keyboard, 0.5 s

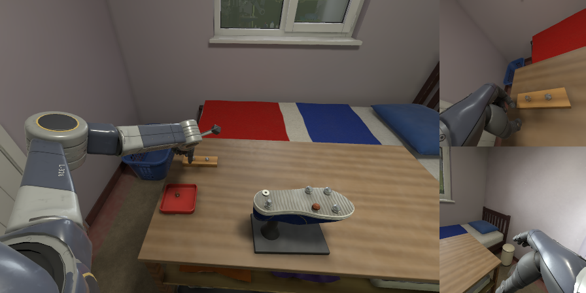R 565 262 -20, 15 79 60, 87 -39 30, 96, tips 15 -12 123, 21 106 124, 4 106 125, -13 107 122, -28 104 102. L -126 552 609, 0 100 6, 44 5 -90, 13, tips 15 -27 124, 15 -67 126, 6 -43 74, -10 -40 66, -22 -39 60. Base. Head 22 39. Camera 636, 0 63 77, 100 0 0

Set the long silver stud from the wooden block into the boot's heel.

L> d12 f12 w50 k3 q3 x1
